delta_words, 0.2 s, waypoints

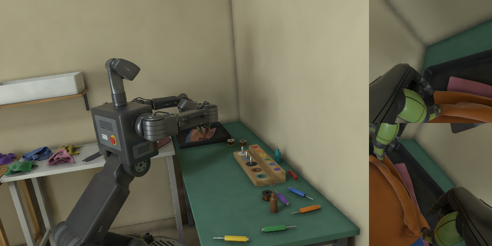R 46 597 1778, 5 100 5, 89 -7 44, 10, tips 15 29 124, 15 65 125, 7 43 74, -10 40 66, -21 39 60. L 60 599 1968, 12 99 4, -83 12 -55, 10, tips 15 -29 124, 15 -64 126, 6 -43 74, -10 -40 66, -21 -40 59. Base. Camera 663, -4 29 96, 99 12 0

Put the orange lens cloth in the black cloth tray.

R up 1 close 1t500501500i500499500m500500500r500500500l501500500 L right 1 tipaway 0 close 1t500501500i500499500m500500500r500500500l500500500 B500500500
